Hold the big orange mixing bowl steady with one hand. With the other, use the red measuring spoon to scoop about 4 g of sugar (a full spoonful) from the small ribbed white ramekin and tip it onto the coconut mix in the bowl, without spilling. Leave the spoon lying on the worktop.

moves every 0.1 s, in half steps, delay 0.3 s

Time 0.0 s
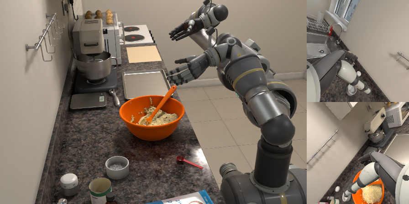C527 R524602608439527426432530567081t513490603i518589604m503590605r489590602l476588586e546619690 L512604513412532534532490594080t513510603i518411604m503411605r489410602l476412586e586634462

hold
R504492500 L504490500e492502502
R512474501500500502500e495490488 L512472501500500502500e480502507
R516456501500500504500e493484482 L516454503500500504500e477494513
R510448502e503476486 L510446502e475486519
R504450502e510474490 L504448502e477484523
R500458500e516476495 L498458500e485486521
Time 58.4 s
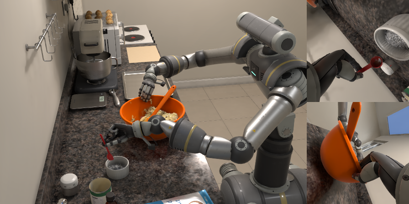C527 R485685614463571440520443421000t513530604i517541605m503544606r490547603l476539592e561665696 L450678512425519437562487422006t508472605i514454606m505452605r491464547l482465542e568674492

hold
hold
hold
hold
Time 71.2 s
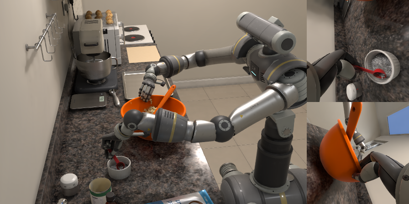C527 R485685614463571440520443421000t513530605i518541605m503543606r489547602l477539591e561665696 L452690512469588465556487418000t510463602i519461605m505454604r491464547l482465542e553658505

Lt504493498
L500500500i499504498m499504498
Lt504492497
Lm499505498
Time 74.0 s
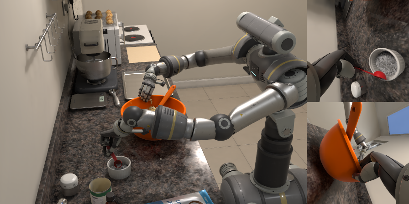C527 R485685614464571440520443421000t513530605i518541605m503543606r489547602l476540592e561665696 L451688511467587464557488419000t510463603i519461604m505455605r491464547l482465542e553658505

Lt504491497
Li498504498
hold
hold
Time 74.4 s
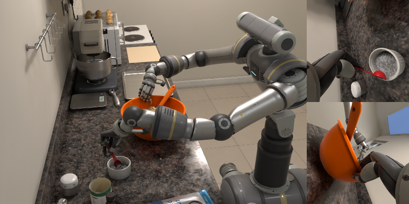C527 R485685614464571440520443421000t513530605i518541605m503543606r489547602l476540592e561665696 L451688511467587464557488419000t510462603i519462604m505455605r491464547l482465542e553658505

Li499505498
hold
Rr500497499l501499499 L500498500
L500494500
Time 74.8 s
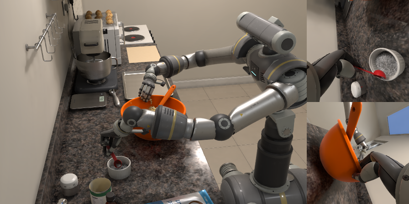C527 R485685614464571440520443421000t513530605i518541605m503543606r489547602l476540592e561665696 L451688511467587464557488419000t510462603i519461604m505455605r491464547l482465542e553658505

L504484500498498498500
L516472499498494496500
L538470498498488492500
L568482497495480488500
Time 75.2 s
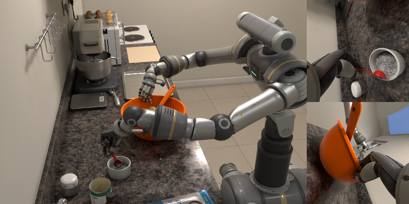C527 R485685614464571440520443421000t513530605i518541605m503543606r489547603l476540591e561665696 L452686511467587463557487419000t511462603i520462604m505455605r491464547l482465542e553657505

Rl499501500 L586494494491476484500t503491496i498505498m499506497
L594500493491474480500t504489495i498506497m499507496
Rl501500500 L594506493493472480500t504487494i497507497m499508496
L592518494493472480500t504485493i497507496m500509495
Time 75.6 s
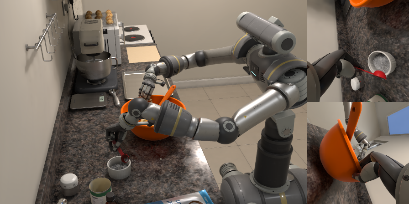C527 R485685614464571440520443421000t513530605i518541605m503543606r489547603l476540591e561665696 L463682510477587457565481426000t511462603i520462604m505455605r491464547l482465542e560660495

L590532494493474480500t504484492
L584544494493474482500i497507496
L576552492493478484500t503485493i496506497
L564556493493482486500
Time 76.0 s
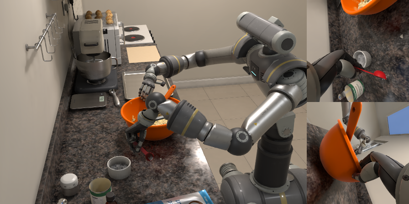C527 R485685614464571440520443421000t513530605i518541605m503543606r489547603l477540591e561665696 L486685508501586449575465444000t511461602i520463603m506456605r491464547l482465542e568665487

L546556496496486490500e527518485
Rm501494497l499500500 L524552499498492494500t504488495m499508496
L508540500
L502530500t505487494m498509495
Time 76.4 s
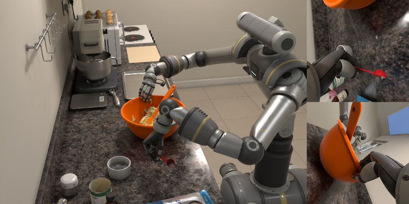C527 R485685614464571440520443421000t513530605i518541605m503543606r489547603l477540591e561665696 L500695507516583446578456456000t510460602i517462604m506455605r491464547l482465542e576670483

Rt502510496l501500500 L500520500
L500512500
L498506502
hold
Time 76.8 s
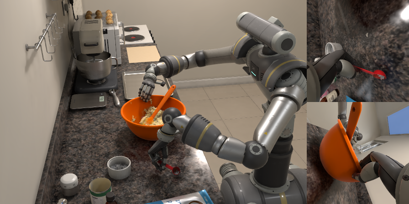C527 R485685614464571440520443421000t513530605i518541605m503543606r489547603l476540591e561665696 L502703507518582446579455458000t510461602i517462604m505455605r491464547l482465542e578672482

hold
hold
hold
hold
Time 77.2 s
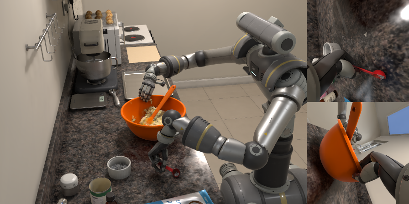C527 R485685614464571440520443421000t512530604i518541605m503543606r489547603l476540591e561666696 L502705507518582446579455458000t510460602i517462604m504455605r491464547l482465542e578672483

hold
hold
Rt503510497l499500500
hold
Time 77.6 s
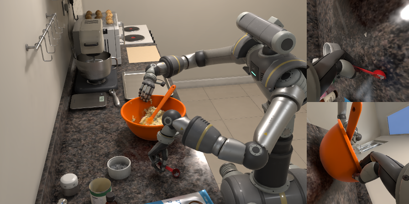C527 R485685614463571440520443421000t512530604i518541605m503543606r489547603l476540591e561666696 L502705507518582446579455458000t510460602i517462604m504455605r491464547l482465542e578672483

hold
Rl501500500
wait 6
Lt504488495m501508496
Lt502495498i500503499m501504499
Rl499500500 Lt500501500i500499500m499500500
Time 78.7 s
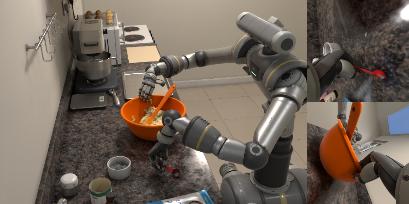C527 R485685614463571440520443421000t512530604i518541605m503543606r489547603l476540591e561666696 L502705507518582446579455458000t509460602i517462604m504455605r491464547l482465542e578672483

hold
Lt501500500i500499500m499500499
Rl501500500 Lt501501500i500498500m500499499
Lt501502500i500497500m500498499
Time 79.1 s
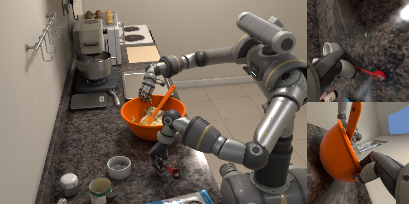C527 R485685614464571440520443421000t512530604i518541605m503543606r489547603l476540591e561666696 L502705507518582446579455458000t508462602i517462604m503454606r491464547l482465542e578672483

Lt502507501i499492501m500495500r500501501l500500501
Lt503513502i500487501m500492500l501502502
Lt504517503i501486502m502489501r500500504l500501503
Lt503516501i503484501m502488500r500501503l500501505
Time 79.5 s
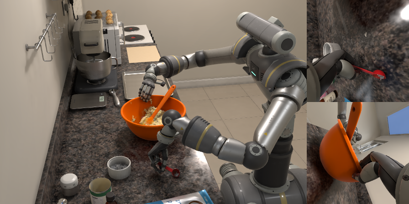C527 R485685614464571440520443421000t512530604i518541605m503543606r489547603l476541592e561666696 L502705507518582446579455458000t508465602i517457604m503450605r491465547l482465543e578672483

Lt502514501i502485501m502488500r500501506
Lt501510500i502488500m501491500
Lt500506500m500496500r500500504
Lt500503500m500499500l501500501
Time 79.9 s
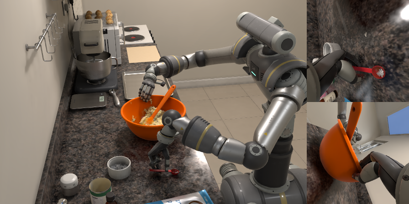C527 R485685614464571440520443421000t512530604i518541605m503543606r489547603l476541592e561666696 L502705507518582446579455458031t512482604i519440605m505437605r491466552l481467547e578672483

hold
hold
Ll500500501
hold
